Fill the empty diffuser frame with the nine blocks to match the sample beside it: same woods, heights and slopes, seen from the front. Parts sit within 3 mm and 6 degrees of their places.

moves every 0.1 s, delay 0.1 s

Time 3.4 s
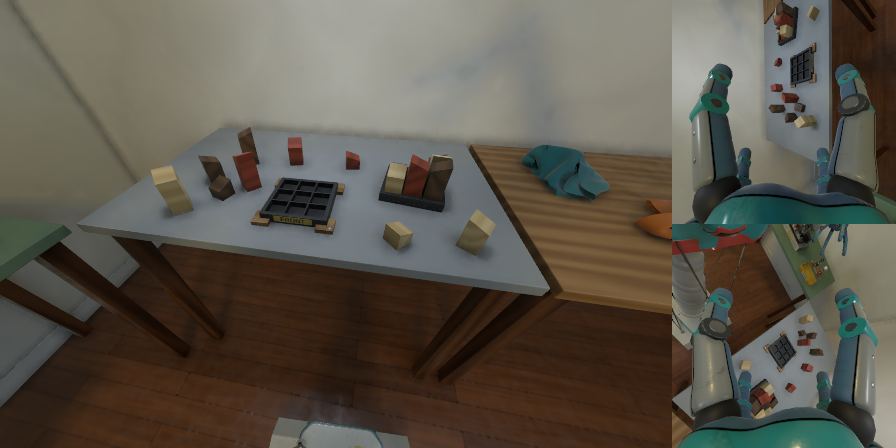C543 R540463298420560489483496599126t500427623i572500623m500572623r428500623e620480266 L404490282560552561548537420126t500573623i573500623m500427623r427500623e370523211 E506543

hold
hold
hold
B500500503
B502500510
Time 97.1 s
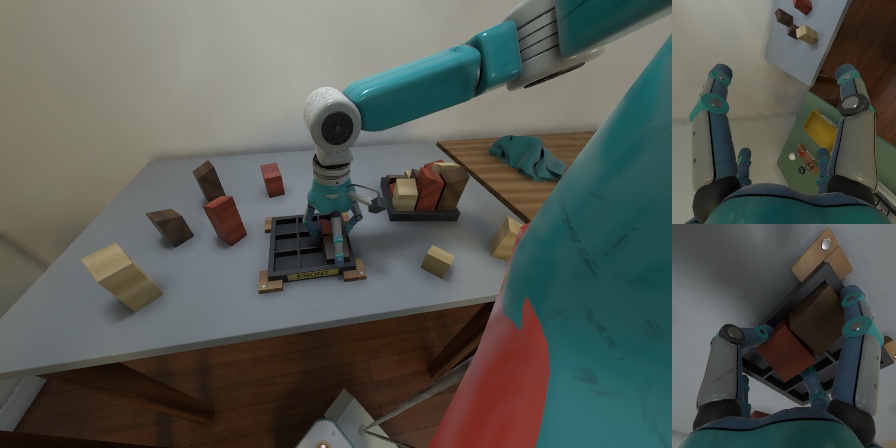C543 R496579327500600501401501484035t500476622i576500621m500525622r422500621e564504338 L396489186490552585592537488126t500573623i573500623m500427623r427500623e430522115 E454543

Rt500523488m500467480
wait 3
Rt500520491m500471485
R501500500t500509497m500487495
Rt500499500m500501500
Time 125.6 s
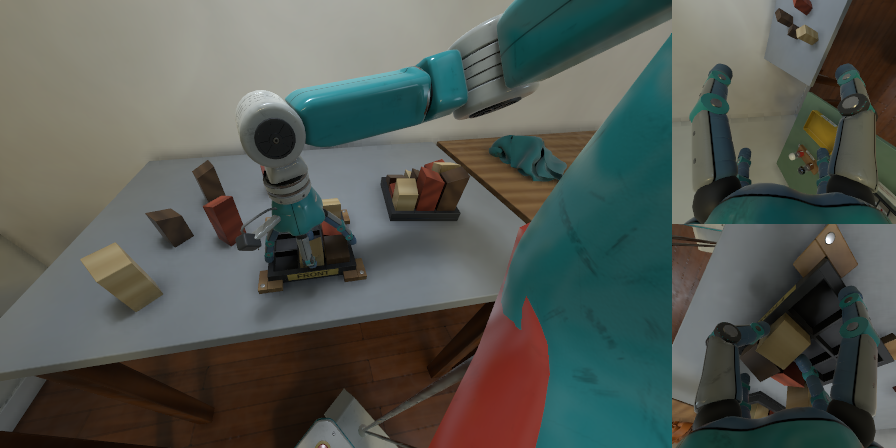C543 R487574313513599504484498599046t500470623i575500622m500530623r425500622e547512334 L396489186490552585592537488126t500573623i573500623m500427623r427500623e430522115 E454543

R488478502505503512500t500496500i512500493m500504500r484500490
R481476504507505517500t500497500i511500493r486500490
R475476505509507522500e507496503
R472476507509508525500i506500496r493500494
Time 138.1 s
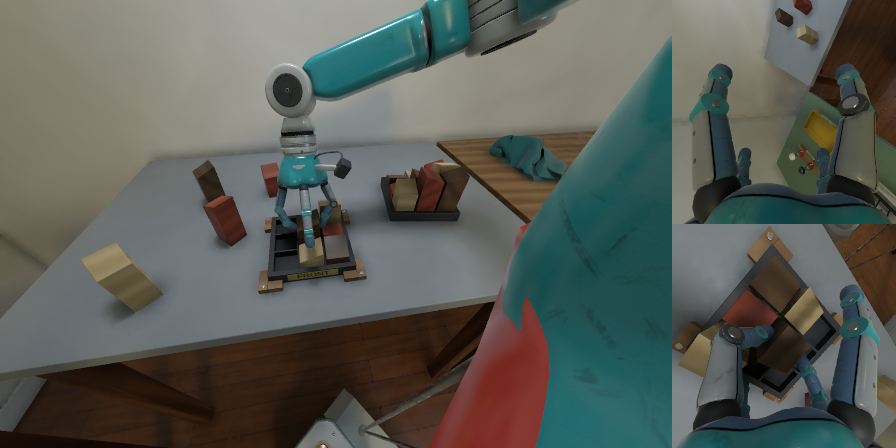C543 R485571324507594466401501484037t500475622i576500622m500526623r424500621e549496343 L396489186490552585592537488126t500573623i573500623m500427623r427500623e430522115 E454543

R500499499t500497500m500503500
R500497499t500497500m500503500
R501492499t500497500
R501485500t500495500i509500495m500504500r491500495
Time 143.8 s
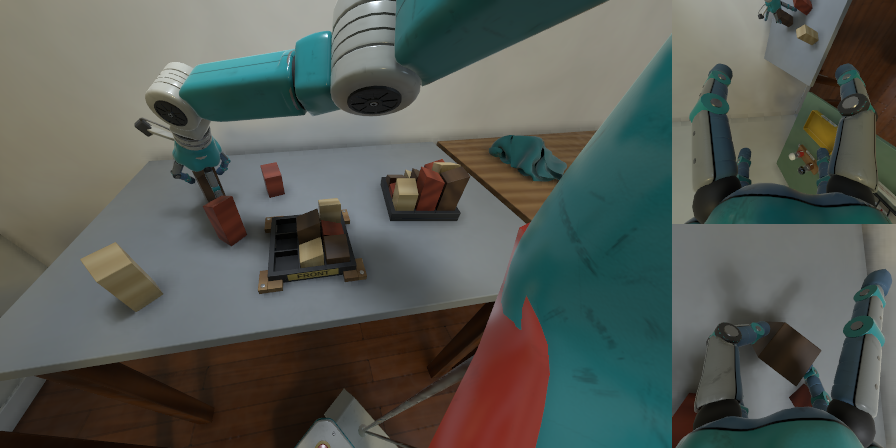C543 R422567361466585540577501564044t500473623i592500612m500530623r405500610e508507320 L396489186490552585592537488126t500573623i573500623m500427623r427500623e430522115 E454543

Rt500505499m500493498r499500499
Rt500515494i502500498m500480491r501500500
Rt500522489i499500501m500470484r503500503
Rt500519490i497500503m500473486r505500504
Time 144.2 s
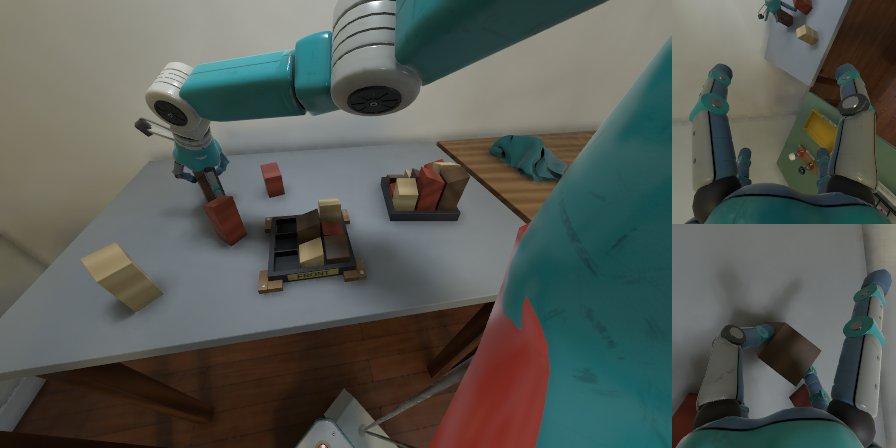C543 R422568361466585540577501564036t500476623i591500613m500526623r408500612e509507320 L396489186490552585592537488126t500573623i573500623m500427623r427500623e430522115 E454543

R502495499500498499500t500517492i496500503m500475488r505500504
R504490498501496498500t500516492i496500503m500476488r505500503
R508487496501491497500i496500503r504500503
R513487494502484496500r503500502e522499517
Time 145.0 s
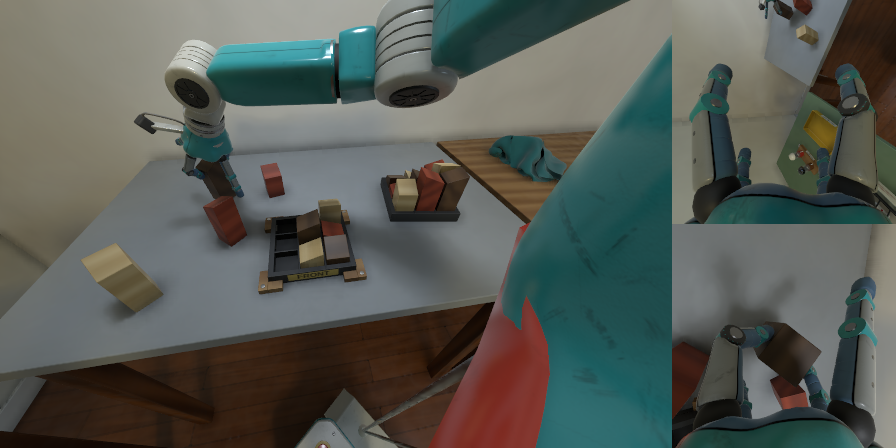C543 R431560356458585533543486589036t500476623i585500618m500526623r418500619e525508330 L396489186490552585592537488126t500573623i573500623m500427623r427500623e430522115 E454543

R520490489513474496500
R520490489514475496500e528491515
R520490489515475494500
R520491489516476493500
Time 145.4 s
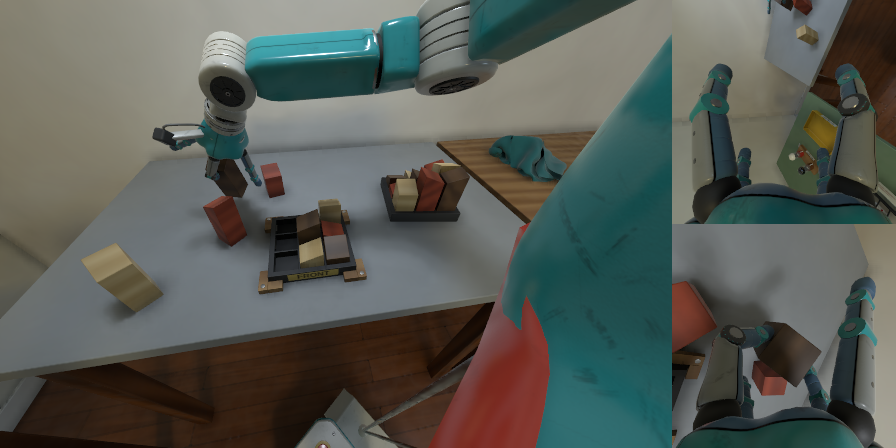C543 R440556352452581534506464593036t500476623i585500618m500526623r420500621e537505337 L396489186490552585592537488126t500573623i573500623m500427623r427500623e430522115 E454543

R520491489516476492500
R520491489515476491500
R520491489513476489500
R519491489510476487500
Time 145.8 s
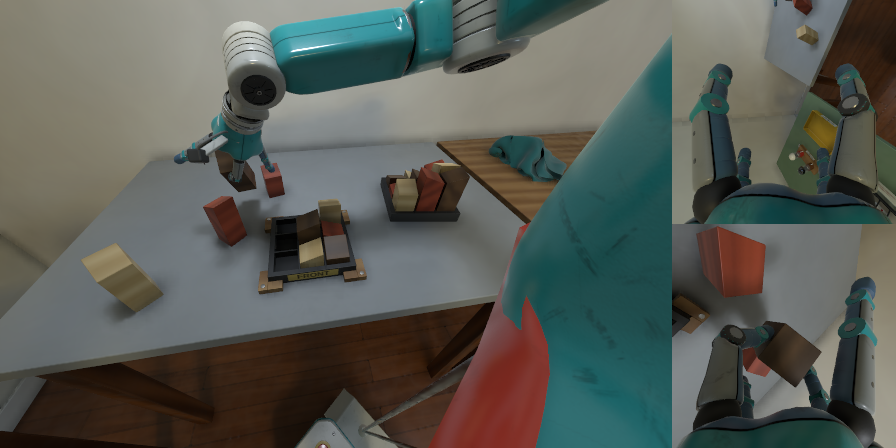C543 R448553347450580534468447578036t500476623i585500618m500526623r420500621e545499341 L396489186490552585592537488126t500573623i573500623m500427623r427500623e430522115 E454543

R519491490507475485500e506473511
R518492491504475484500e504470511
R517492491501475484500
R517492491498475484500
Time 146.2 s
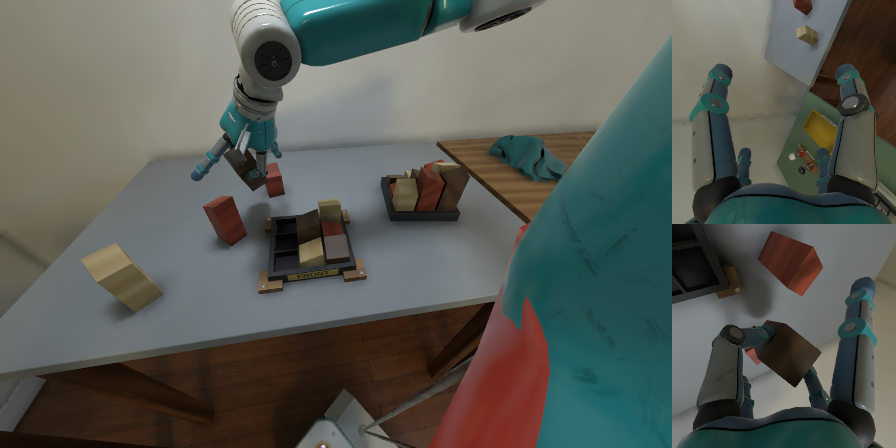C543 R456550343459588523431454556036t500476623i585500618m500526623r420500621e547487345 L396489186490552585592537488126t500573623i573500623m500427623r427500623e430522115 E454543

R516493492494475485500
R515493493491476485500
R513494493488476486500
R512494493485476488500
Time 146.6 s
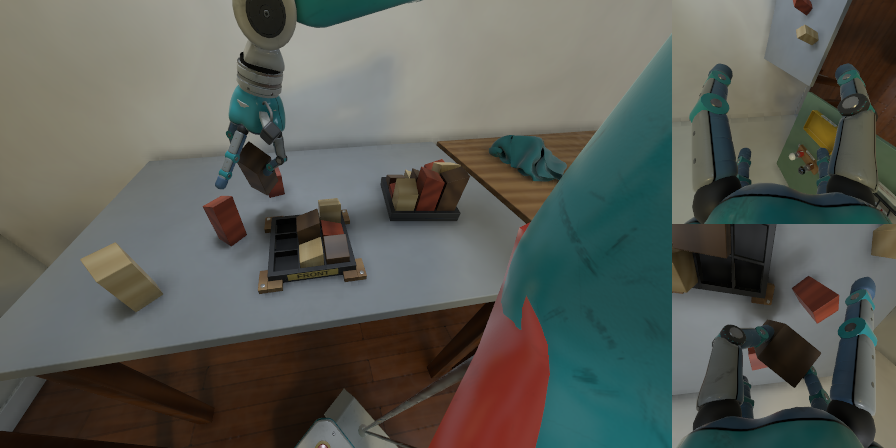C543 R463548339475597499408477530036t500476623i585500618m500526623r420500621e546480347 L396489186490552585592537488126t500573623i573500623m500427623r427500623e430522115 E454543

R512495494483477489500
R512496495482478490500
R510497494481480492500
R509498495482483494500
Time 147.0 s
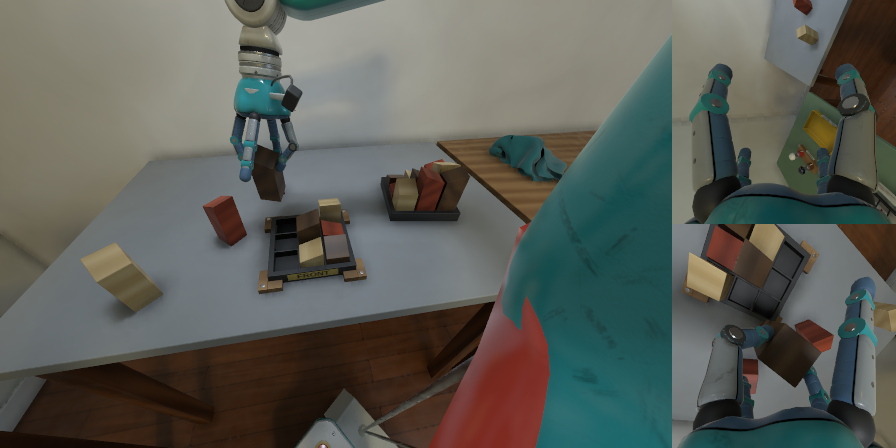C543 R468547337493596472400494506036t500476623i585500618m500526623r420500621e543480346 L396489186490552585592537488126t500573623i573500623m500427623r427500623e430522115 E454543

R508500496484486495500
R506502497487489496500
R504503498491492498500
R503504499495496499500
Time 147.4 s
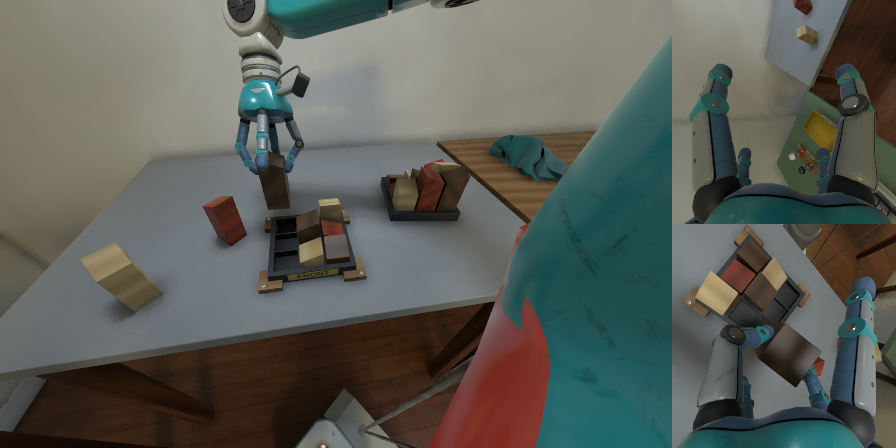C543 R471548335507587450401500486036t500477623i585500618m500526623r420500621e536485344 L396489186490552585592537488126t500573623i573500623m500427623r427500623e430522115 E454543

R502503499498498499500
hold
R500499499500500500500
hold
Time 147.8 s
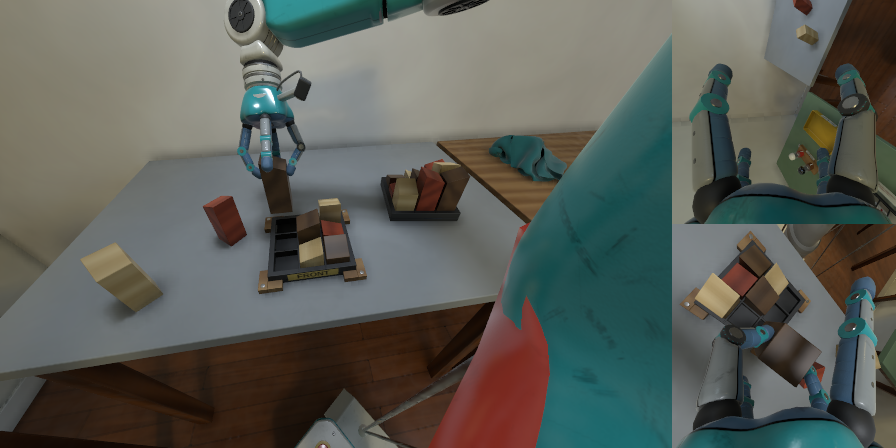C543 R472549334509585449401501484036t500477623i585500618m500526623r420500621e535486343 L396489186490552585592537488126t500573623i573500623m500427623r427500623e430522115 E454543

hold
hold
R501502499
R501505498501500501500
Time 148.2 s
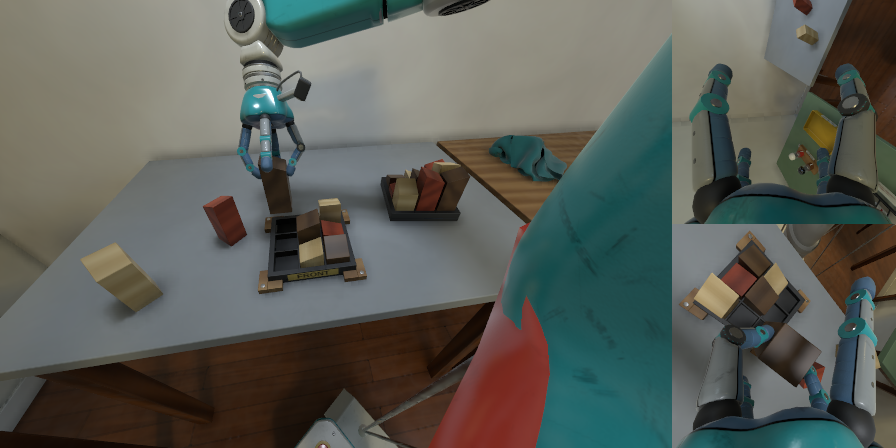C543 R472550334509585449401501484036t500477623i585500618m500526623r420500621e535486343 L396489186490552585592537488126t500573623i573500623m500427623r427500623e430522115 E454543

R501510497
R501513498
R501515499500499500500
R500515500
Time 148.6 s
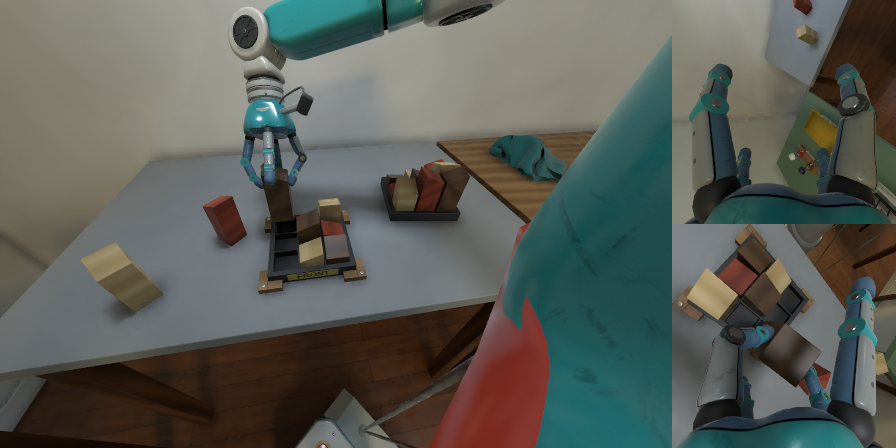C543 R472555334508586449401500484036t500477623i585500618m500526623r420500621e534489342 L396489186490552585592537488126t500573623i573500623m500427623r427500623e430522115 E454543

R500513499
R501509499
R501504500
R500501500
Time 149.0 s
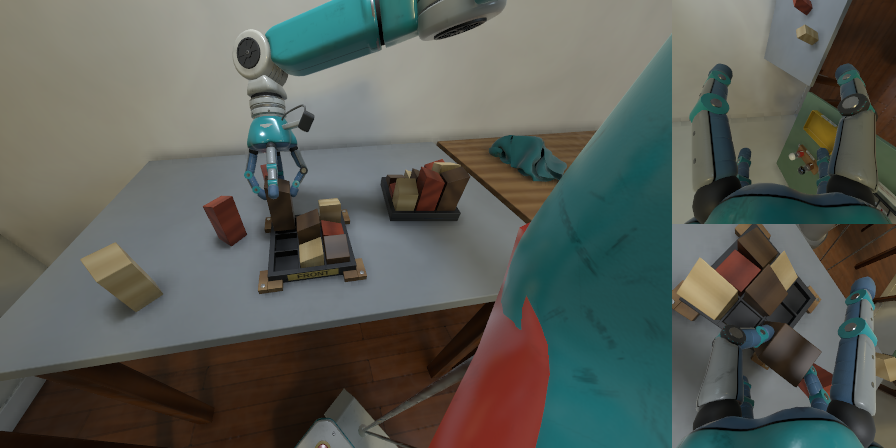C543 R472560333509586449401500483036t500477623i585500618m500526623r420500621e533492341 L396489186490552585592537488126t500573623i573500623m500427623r427500623e430522115 E454543

R500500500
hold
hold
hold
hold
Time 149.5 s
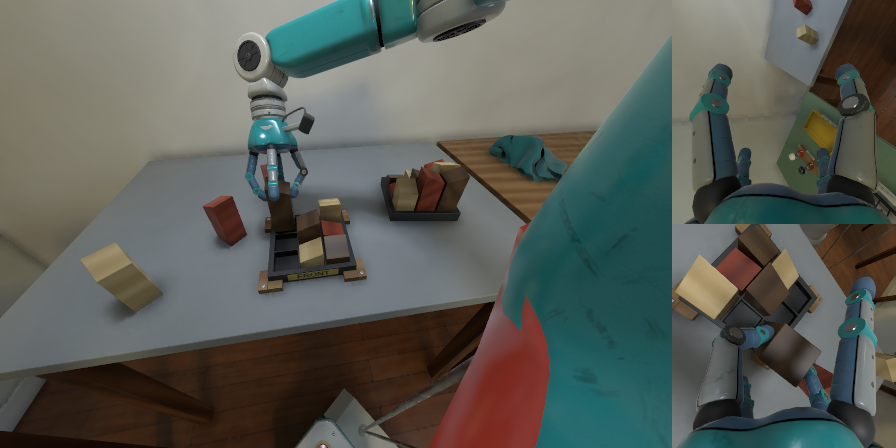C543 R472561334509586449401500483036t500477623i585500618m500526623r420500621e533492341 L396489186490552585592537488126t500573623i573500623m500427623r427500623e430522115 E454543

hold
R501500499501500500500
R501501499
R501503500
R500504500
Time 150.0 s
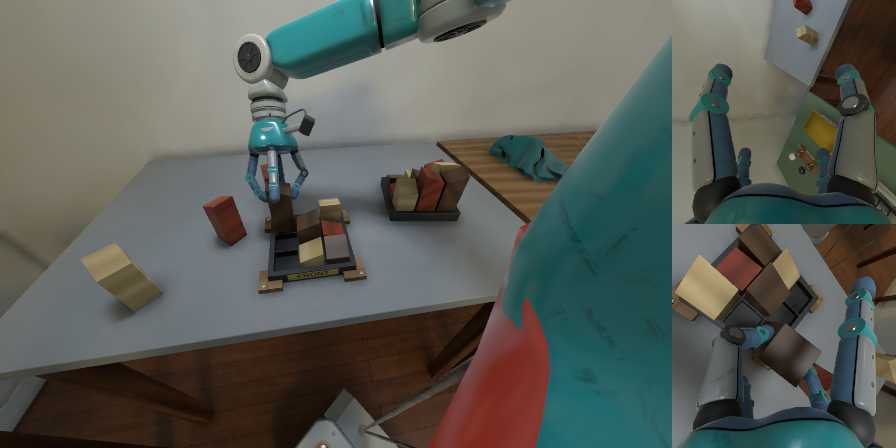C543 R472562334509586450401500483036t500477623i585500618m500526623r420500621e533493341 L396489186490552585592537488126t500573623i573500623m500427623r427500623e430522115 E454543

R500505499
R500504499
R501504499
R501504500
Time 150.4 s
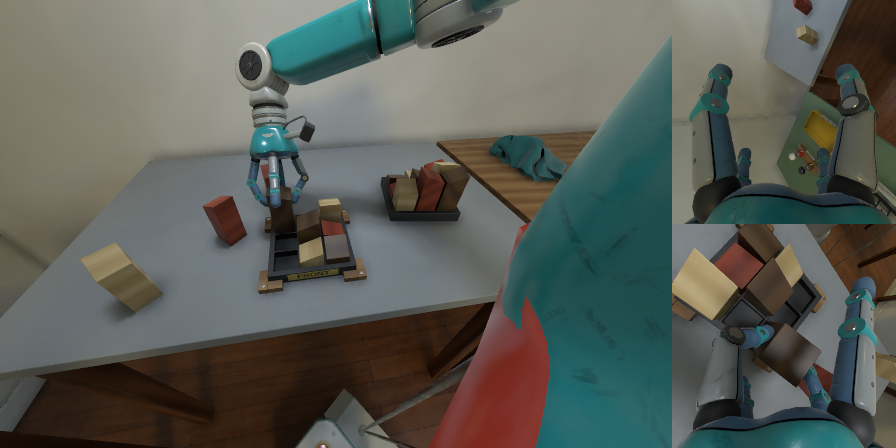C543 R472564333509586450401500483036t500476623i585500618m500526623r420500621e533494340 L396489186490552585592537488126t500573623i573500623m500427623r427500623e430522115 E454543

R500504500
R500502500
hold
hold
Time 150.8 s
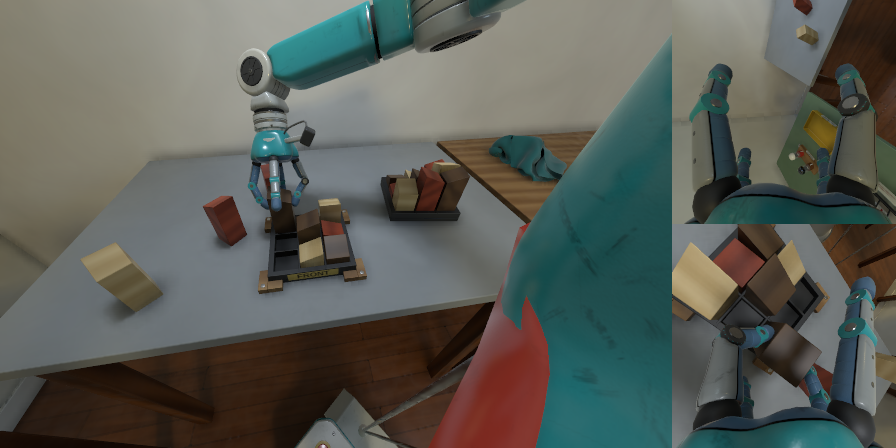C543 R472566334509586450401500483036t500476623i585500618m500526623r420500621e532495340 L396489186490552585592537488126t500573623i573500623m500427623r427500623e430522115 E454543

R501501500t500513495m500481492
Rt500504498m500493498r499500499
Rt500499500m500501500r499500500
Rt500498500m500502500r499500500
R501499499t500497500m500503500
R500497499t500496500m500503500
R500495502503500502500t500495500i506500496m500504500r494500496
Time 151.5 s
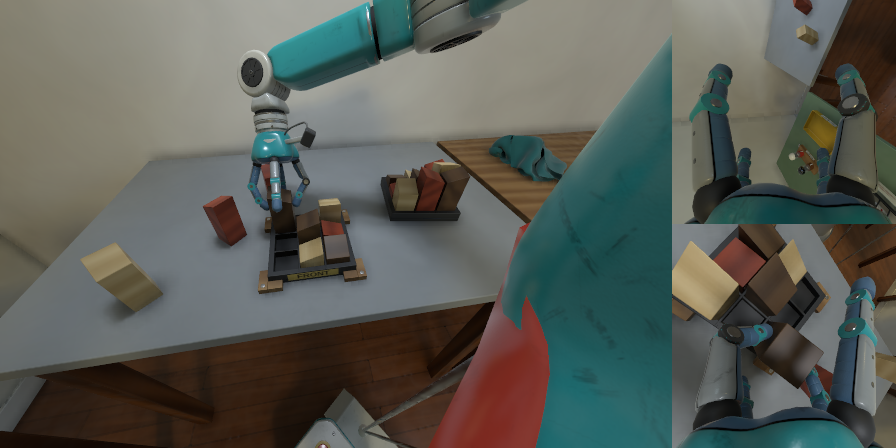C543 R472566333509586450401500483042t500474623i585500618m500529623r420500621e532495340 L396489186490552585592537488126t500573623i573500623m500427623r427500623e430522115 E454543

R499492504506500504500t500495500i508500494r489500492e507490506
R498488507510500506500t500495500i506500495m500504500r490500493
R497485510514500508500t500496500r487500490
R496481514518499510500i503500497r490500492
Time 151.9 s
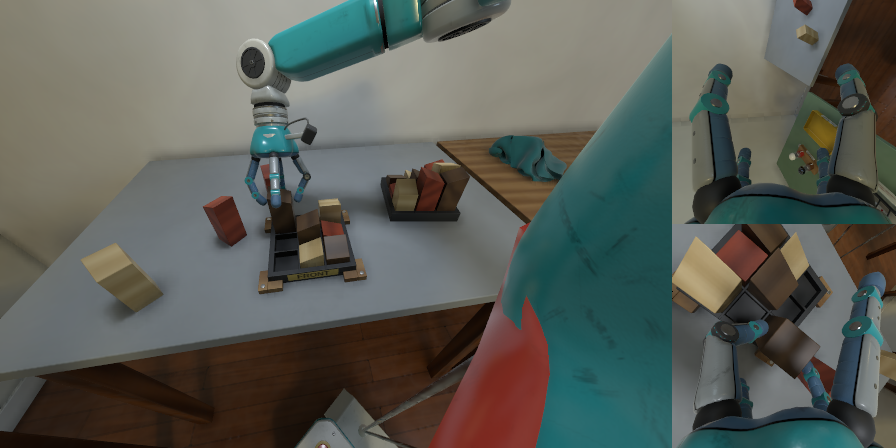C543 R471563335504590457402497483052t500468623i590500614m500533623r416500618e535491342 L396489186490552585592537488126t500573623i573500623m500427623r427500623e430522115 E454543

R494476518522498512500r492500494
R492472522524498512500i505500496r495500496
R491470525523497511500
R489468531521495509500i504500497r496500497
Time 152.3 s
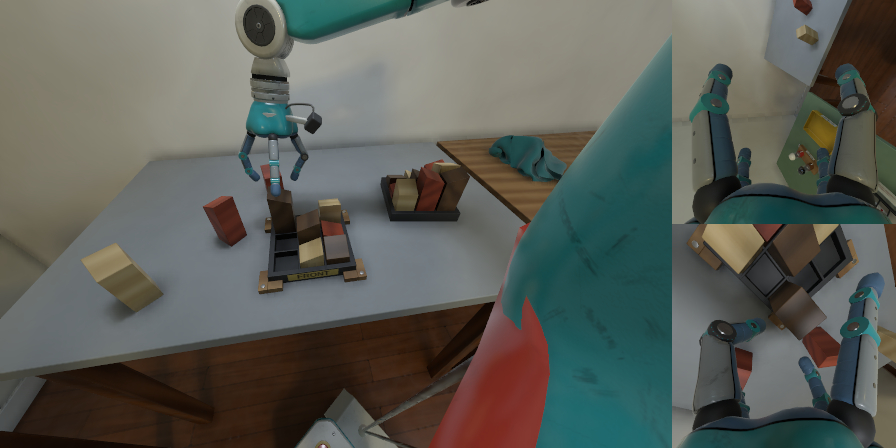C543 R468554344489599487403486478056t500465623i589500614m500535623r408500612e544483346 L396489186490552585592537488126t500573623i573500623m500427623r427500623e430522115 E454543

R487468536517494505500i503500497r497500497
R484472542511493498500i503500497
R482482545506493492500i503500497r497500498
R484506539502494490500i505500496r498500498
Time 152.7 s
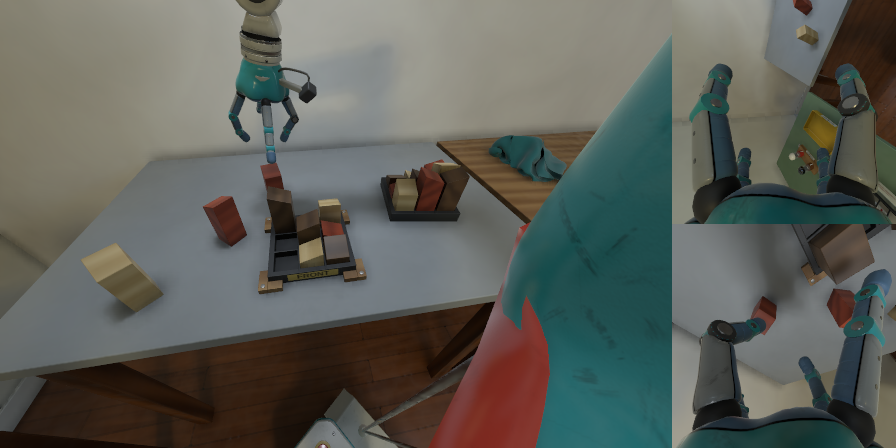C543 R462542360482598510407487466056t500465623i592500613m500535623r406500611e542475347 L396489186490552585592537488126t500573623i573500623m500427623r427500623e430522115 E454543

R488530529501495491500r497500497
R494542516501497494500r499500499e469521487
R498543507501498497500r499500499e481521488
R500536502
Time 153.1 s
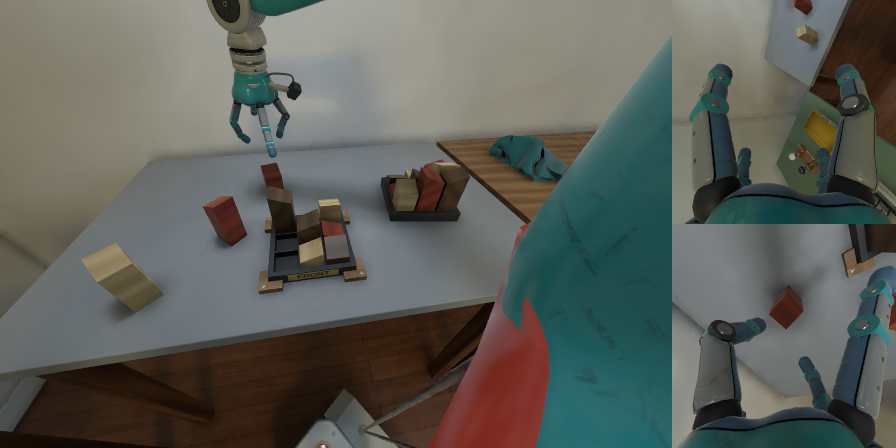C543 R457553373495599511409500459056t500465623i595500609m500535623r404500609e524482341 L396489186490552585592537488126t500573623i573500623m500427623r427500623e430522115 E454543

R501528500
R501518500
R501510499
R500503499
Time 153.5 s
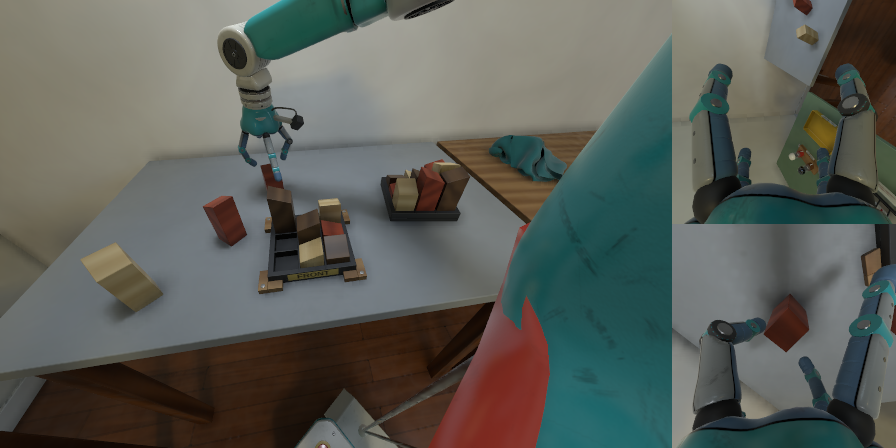C543 R457564374495599512409500458056t500465623i596500609m500535623r404500608e522488338 L396489186490552585592537488126t500573623i573500623m500427623r427500623e430522115 E454543

hold
hold
hold
hold
R500503500500501500500t500502500m500496499
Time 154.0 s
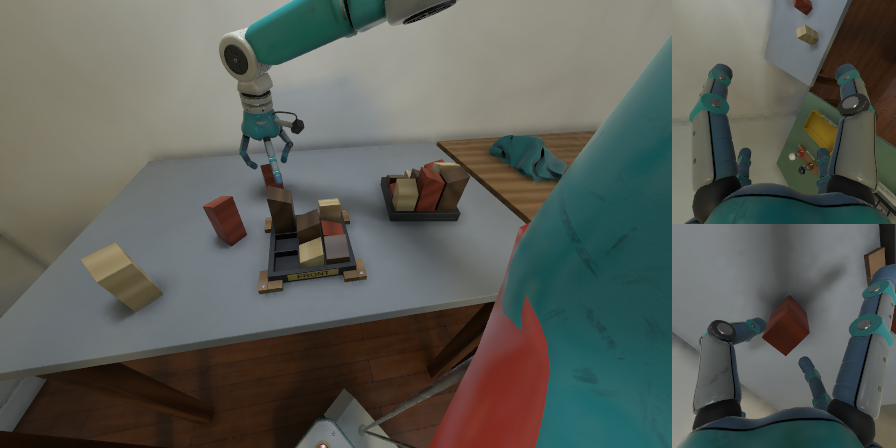C543 R457565373495599512409500458056t500465623i596500609m500535623r404500608e522488338 L396489186490552585592537488126t500573623i573500623m500427623r427500623e430522115 E454543

R500508500t500506499i499500501m500491498r503500503
R501511499t500502500i500500499m500497500r500500501
R501511499t500499501m500502501
R500509499t500497501r499500499
